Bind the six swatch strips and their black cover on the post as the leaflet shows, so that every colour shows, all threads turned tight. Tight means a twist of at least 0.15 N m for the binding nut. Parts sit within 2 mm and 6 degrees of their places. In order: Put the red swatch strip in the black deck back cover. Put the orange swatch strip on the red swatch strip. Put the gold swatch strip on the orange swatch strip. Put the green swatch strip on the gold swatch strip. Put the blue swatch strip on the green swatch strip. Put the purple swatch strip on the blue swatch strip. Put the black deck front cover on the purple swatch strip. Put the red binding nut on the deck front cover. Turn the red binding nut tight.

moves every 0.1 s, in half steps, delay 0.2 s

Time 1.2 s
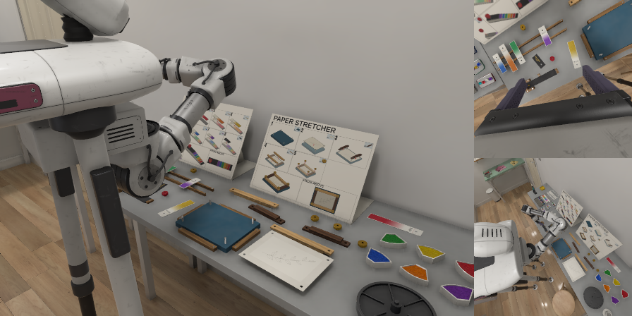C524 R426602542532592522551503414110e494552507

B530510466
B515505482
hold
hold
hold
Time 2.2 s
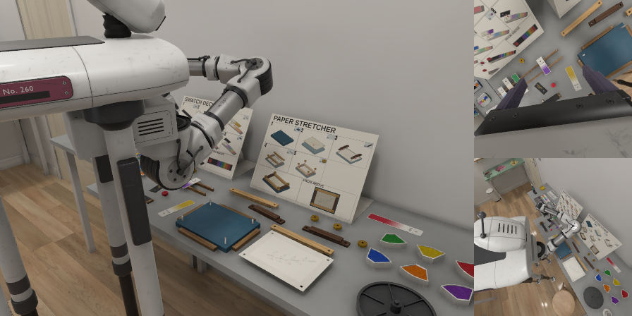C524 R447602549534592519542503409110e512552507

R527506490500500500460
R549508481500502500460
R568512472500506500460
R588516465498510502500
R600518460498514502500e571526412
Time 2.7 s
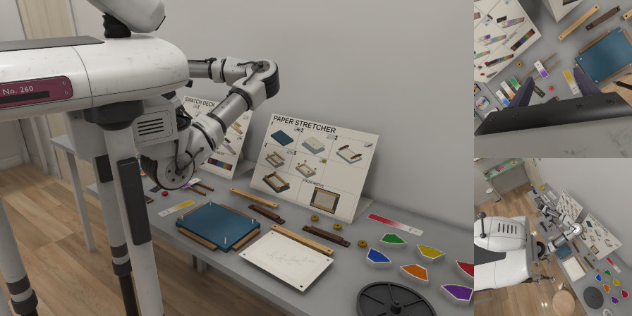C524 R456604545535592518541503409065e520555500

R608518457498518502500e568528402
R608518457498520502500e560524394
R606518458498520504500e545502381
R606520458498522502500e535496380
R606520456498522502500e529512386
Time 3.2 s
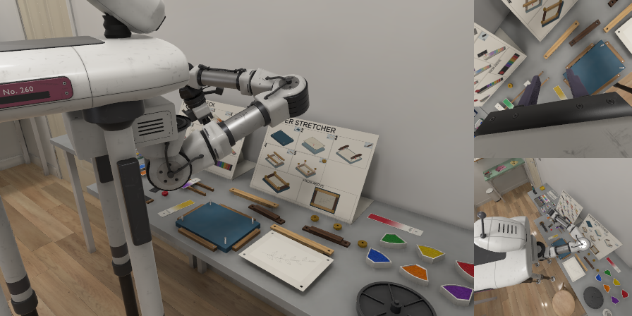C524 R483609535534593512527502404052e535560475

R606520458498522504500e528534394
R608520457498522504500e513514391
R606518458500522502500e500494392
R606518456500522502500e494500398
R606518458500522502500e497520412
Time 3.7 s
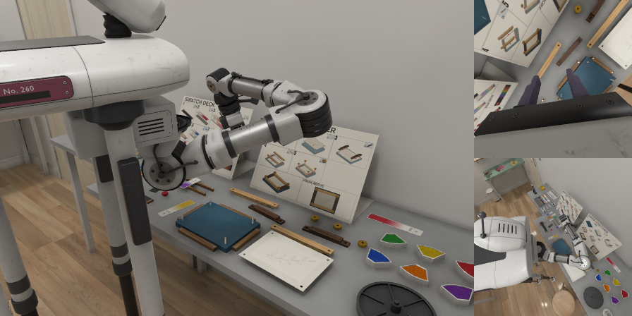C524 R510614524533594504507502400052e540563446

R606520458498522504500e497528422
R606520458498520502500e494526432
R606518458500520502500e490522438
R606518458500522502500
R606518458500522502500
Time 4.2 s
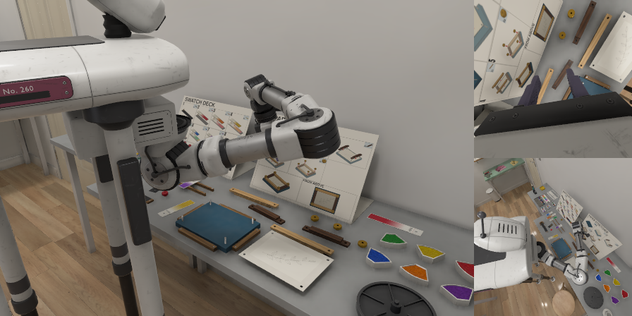C524 R539619512530595497487501401052e539569426

R606520458500522502500
R606520460500522502500
R606520458500522502500e495514476
R604520460500520502500e497512486
R606520458500520502500e500514492
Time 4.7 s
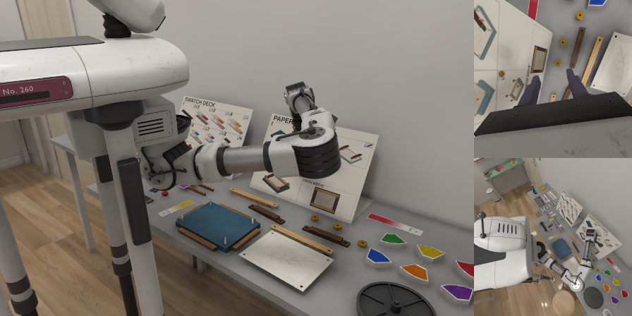C524 R564623502526596492470501405052e537575417

R606520458502522502500e502516498
R606520458502522502500e504514504
R604518460502522502500e507512512
R604520462500520502500
R606522462500522502500
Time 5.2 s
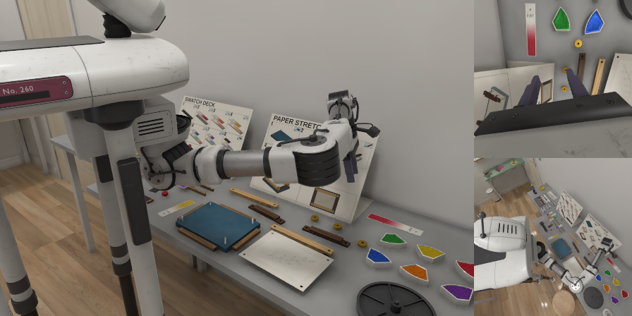C524 R590628491522597489452501412052e538578417

R604528464502522502500
R600542472502520502500
R593558484502516502500
R576578499500514500500
R559592512500510498500
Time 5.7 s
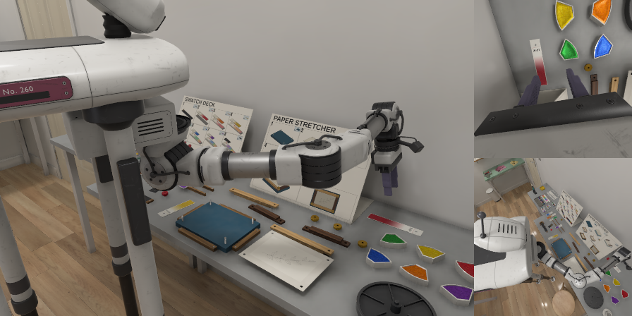C524 R616638482516598487438500422052e542585427

R539592524
R526582527
R513560523
R507542518
R505520510
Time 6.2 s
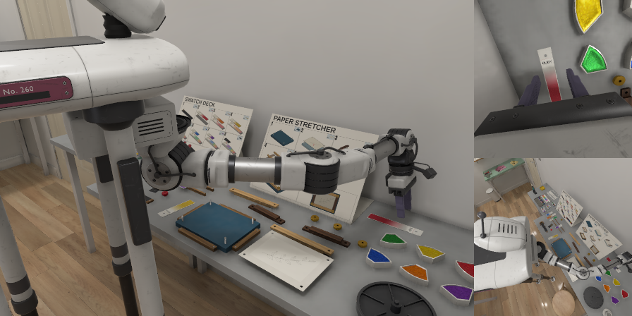C524 R626659486516598486434500425052e544597440

R502508504500500500500
hold
hold
hold
R502504500
R506510498
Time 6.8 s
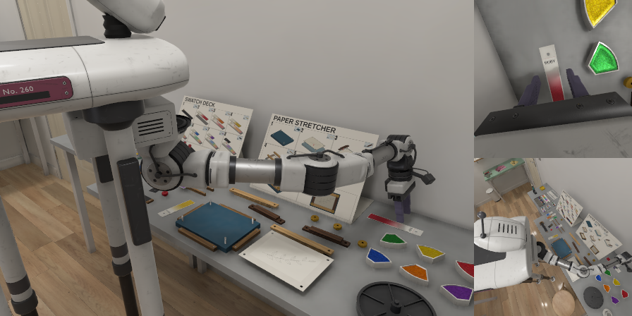C524 R626661487516598486434500425052e544598442

R510520495
R512528495
R510534495502502500500
R506534498
R502528498
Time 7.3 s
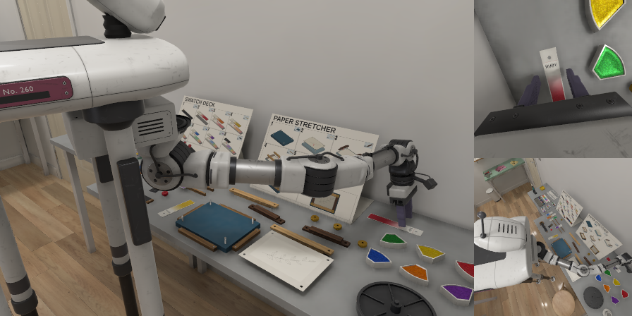C524 R629666486516598486434500425052e544601444

R502516500
R500508500
hold
hold
R500504500500500502460
R500504500500500502460
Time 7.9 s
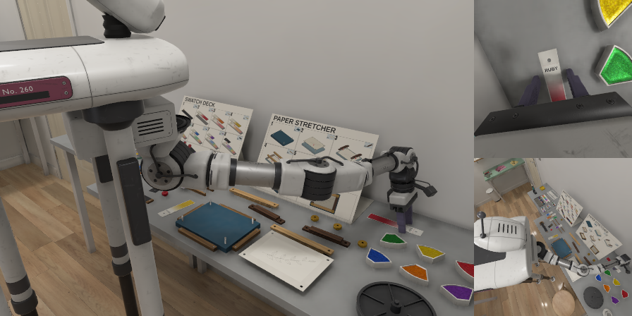C524 R629670486516598487433501425052e544603445

R500504500498500500460
hold
hold
R498504500500500502463
hold
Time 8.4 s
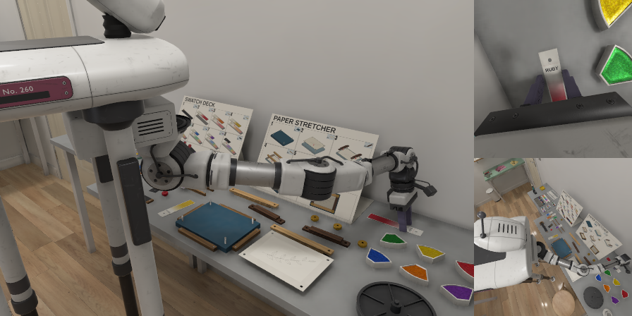C524 R629670486516598486433500425033e544603445

hold
R500494498
R500480494e502482492
R501458488
R499438480
R494424468
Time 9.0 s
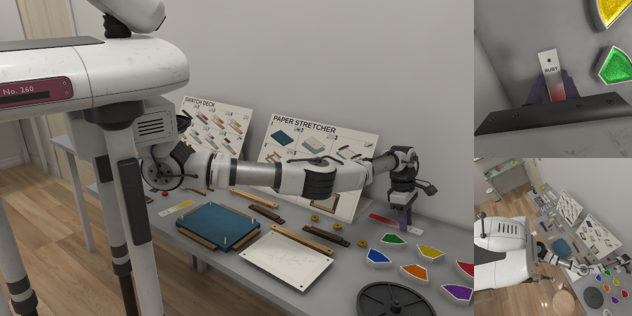C524 R629666485516598486433500425033e544601444

R485416457500496498500
R475418445498486494500
R464424438493476490500
R452438435491470489500e465458386
R440448435491468487500e453458381
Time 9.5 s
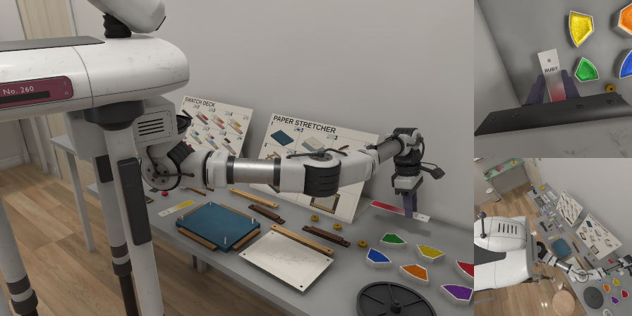C524 R624646474521597486440501420033e542592425

R428458440493468486500e447464387
R423468447493468488500e440474393
R427478458493474490500
R438484468496480492500
R455492479498488496500
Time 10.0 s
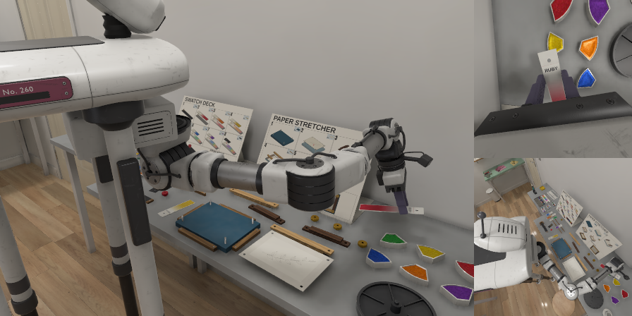C524 R609637460535593486462501408033e528583398

R469496484
R486498493
hold
R500500500
hold
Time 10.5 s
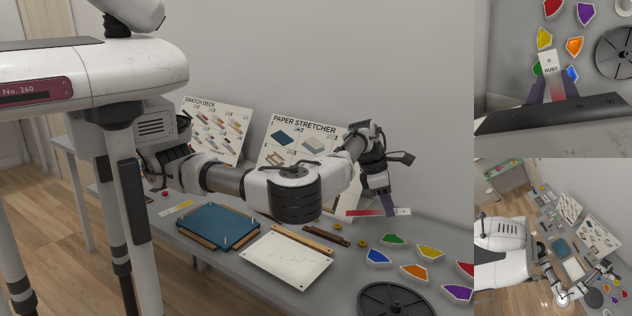C524 R600635456538591487468500405033e523583391

hold
B498501500
B495504500
B490508500
B485513500
B479518500
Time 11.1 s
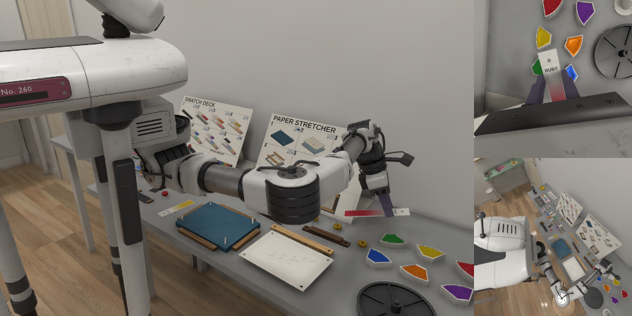C524 R598635456538592488468500405033e521583392

B474523500
B469527500
B465531500
B461534499
B458537499
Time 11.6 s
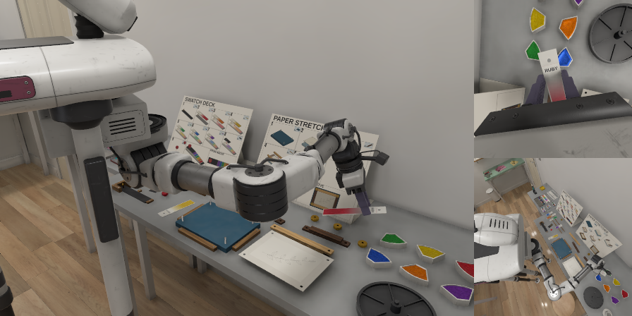C524 R580635460538592488468500405033e503583395

B454540499
B451542500
B449544500
B448546500
B447547499
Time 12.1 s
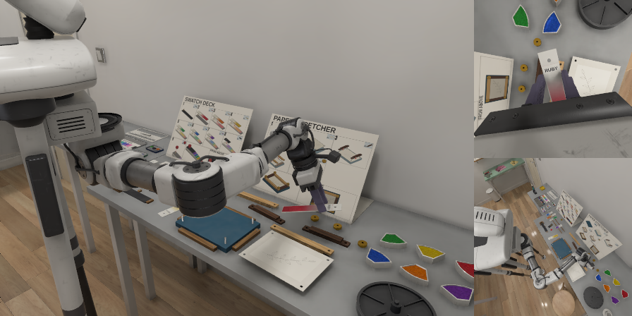C524 R546635466538591487468500405033e473583401

B446547499
B446547499
B447547500
B448546500
B450544500
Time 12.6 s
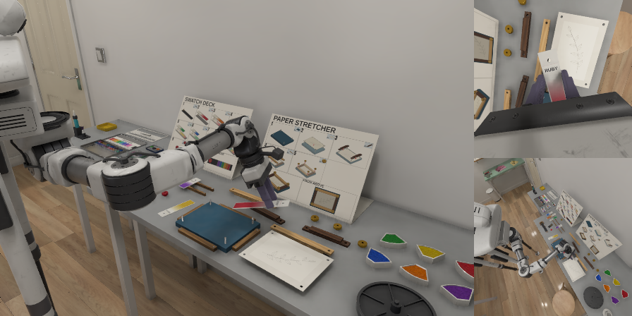C524 R511635473538591487468500405033e437583408

B452542499
B455539499
B458537499
B461533500
B465530500
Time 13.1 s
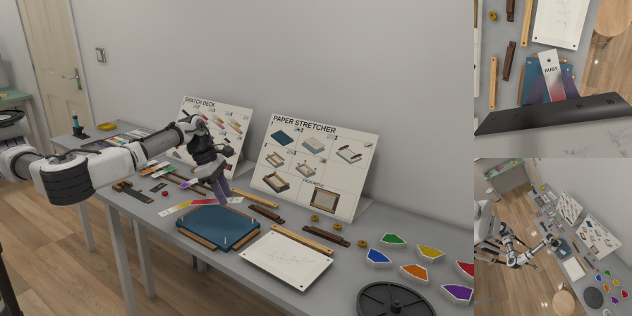C524 R484635478538591487468500405033e406583414

B470526500
B475522500
B480518500
B486513500
B491508500
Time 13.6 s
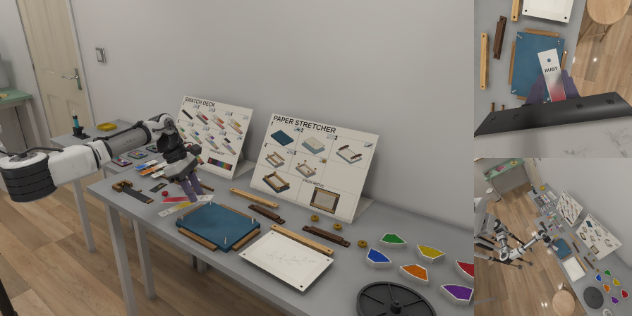C524 R465635482538591487468500405033e387583418

hold
hold
hold
hold
hold
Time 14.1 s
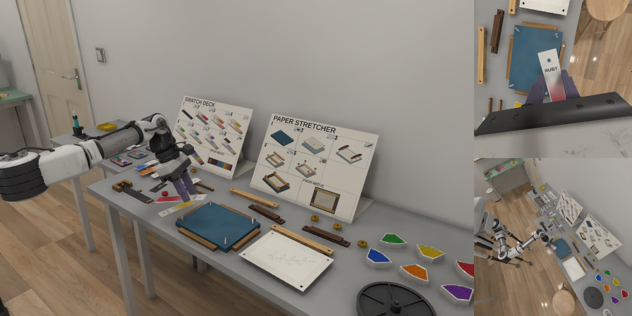C524 R462635483538592487468500405033e385583418

hold
hold
R491500511
R481498523500496498500
R468496540497486490500
R461496548495478484500
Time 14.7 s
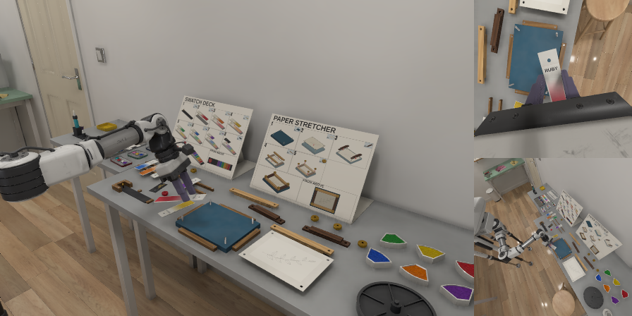C524 R460635485539591488469500405033e385583419

R459496549495472480500
R463496544497468478500
R466496540499466478500e481496479
R468496538501466476500
R470494538501466476500
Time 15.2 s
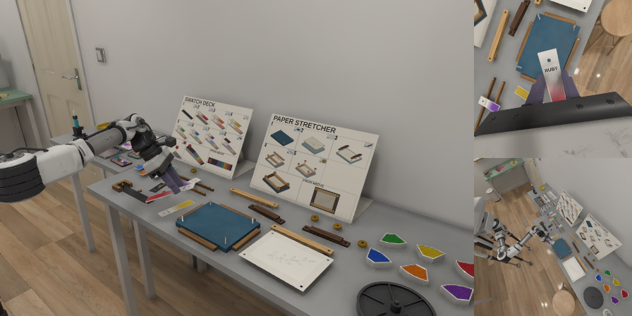C524 R451634496556583496492500400033e382582416

R470496538503466478500
R468496538503464478500
R468496538505464478500
R468496538507464478500
R468496538507464480500
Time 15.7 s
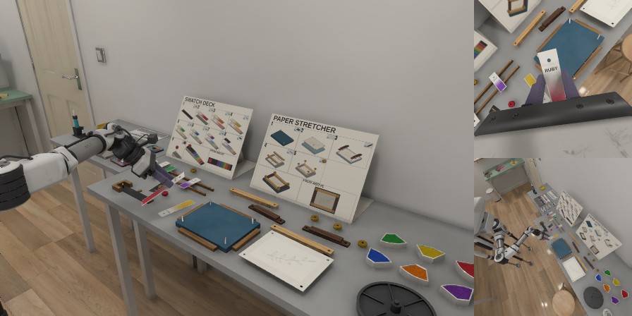C524 R442632507571568519526500403033e376585410

R466496538509464481500
R466496538509464481500
R466498538511464483500
R466496538511462483500
R466496538511462485500
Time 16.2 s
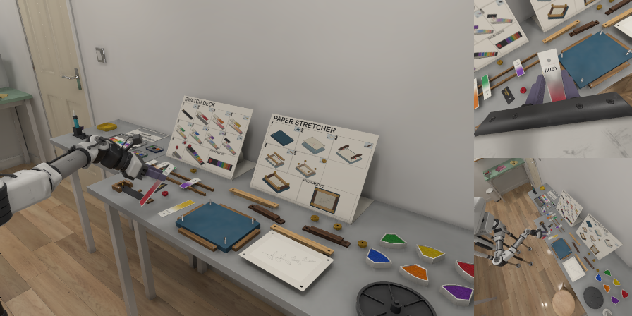C524 R435632516571556543552500415033e369593404

R464496540511462487500
R464498540511462489500
R464496540511460489500
R466496538511460491500
R464496540510460493500
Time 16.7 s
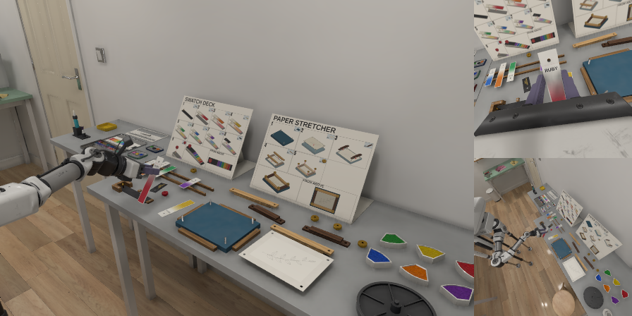C524 R425631527555542572579499439033e363595400

R464498540510460495500
R464498540508458498500
R464498540506458498500
R462498542504458498500
R462498542504458500500
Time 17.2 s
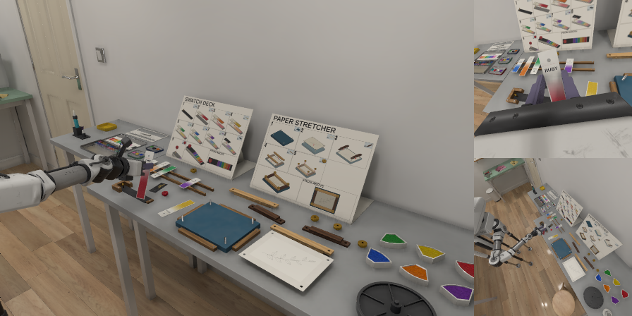C524 R417630536531535588595500467033e368582404

R462498542502458500500
R462498542498460500500
R462500542494460500500e547422581
R464504538488460499500e541418588
R468506536482462497500e535432586
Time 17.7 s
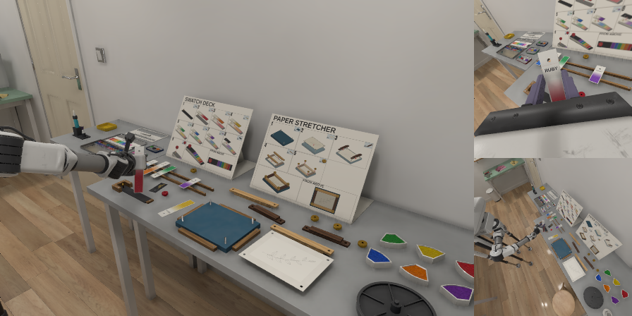C524 R407630547498535593600499503033e380564419

R470512534478466495500e529446580
R472516532474468494500e525452579
R474518528471470492500e519456577
R475520524471472490500e515458575
R477522519469474488500e512470567
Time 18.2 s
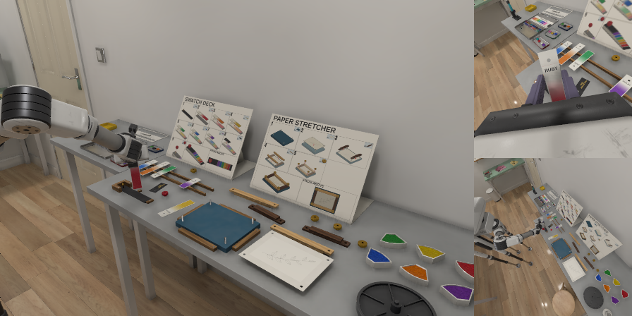C524 R399633556471556578594499535033e387550440

R479524517469476486500e513482557
R481526515469476484500e515496551
R483526515471478482500e513496549
R485528511471478480500e513498551
R487528509471478480500e511496553
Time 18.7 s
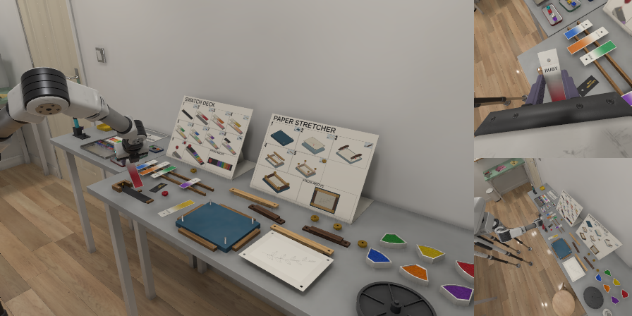C524 R395639560466575556585499552033e391546455

R489528509471478478500e511498555
R486532507470480476500e509498558
R486536505472480476500e508498560
R486542503474480475500e508502564
R486552505477482477500e512514561
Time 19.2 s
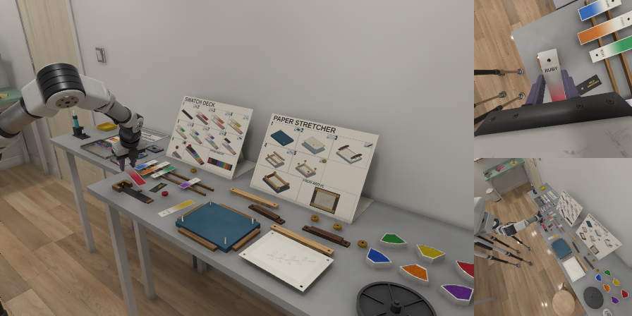C524 R391648562476593527573499569033e394546469

R482562505481484481500e519530551
R484556503489490489500e522540531
R488540503e521540509
R494520502e512526499
R498508500e504510498
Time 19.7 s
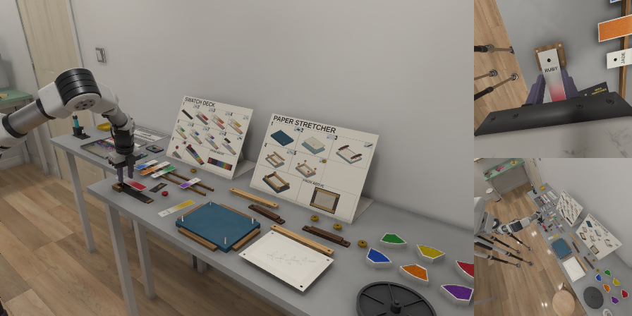C524 R387660563485598514566499575033e398553479

Re500500498
hold
hold
R500502500e504508496
R502506500e508516494
R504512498e510522491
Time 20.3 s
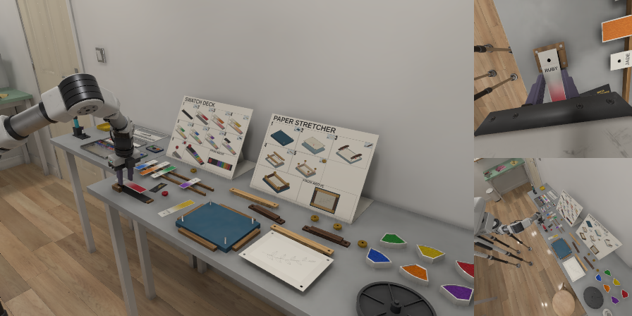C524 R387661563485598515566499575033e399555478

R506514498500502498500e510524491
R506512498e510524491
R504508500e508520494
Re506516494
R502502500
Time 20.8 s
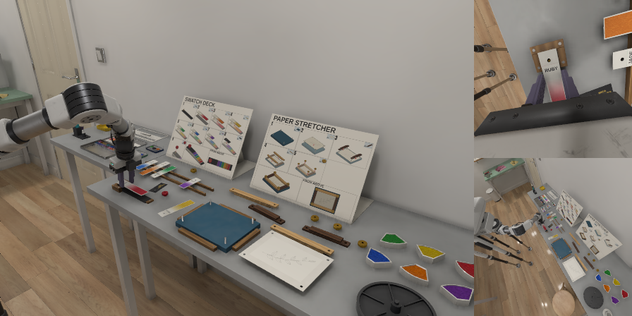C524 R389664562486598515567499575033e401561476

R500504498
R500506500e506516494
R500510500e508524494
R500512500e510530491
R500512500e508526494
